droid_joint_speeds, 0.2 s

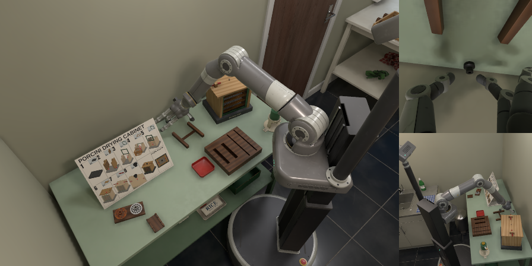R joints 35 67 4 85 3 -6 -91, 700 -388 69, 49 -27 -83, 54 84 5, 48, tips 0 -36 176, 30 122 159, 0 35 178, -30 124 157. Torso joints 981. Base. Camera 372 781 1357, 9 -63 -77, -99 -12 -1

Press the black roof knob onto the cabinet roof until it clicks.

[-0.11, 0.01, -0.01, 0.19, 0.51, -0.65, -0.04, 0.73, 0.000, -0.002, 0.000, 0.000, 0.003, -0.003, 0.000, 0.005, 0.003, 0.000, 0.003, -0.008, -0.003, 0.000, 0.000, 0.00]
